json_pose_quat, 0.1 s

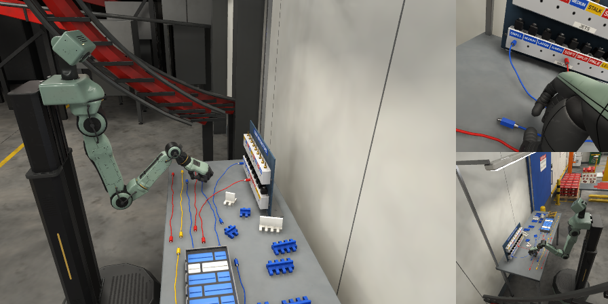R 554 118 34, 8 28 -96, 97 -24 1, 12, tips 22 35 128, 23 78 131, 8 53 90, -13 48 80. Base. Camera 387 -1327 885, 19 88 -43, 98 -21 1
{"arm": {"position": [0.554, 0.118, 0.034], "rotation": [0.087, -0.779, -0.610, -0.119], "gripper": 0.012, "thumb": [0.022, 0.035, 0.128], "index": [0.023, 0.078, 0.131], "middle": [0.008, 0.053, 0.090], "ring": [-0.013, 0.048, 0.080]}, "base": [0.000, 0.000, 0.000]}

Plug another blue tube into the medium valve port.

{"arm": {"position": [0.555, 0.118, 0.033], "rotation": [0.090, -0.779, -0.609, -0.116], "index": [0.023, 0.079, 0.131]}}
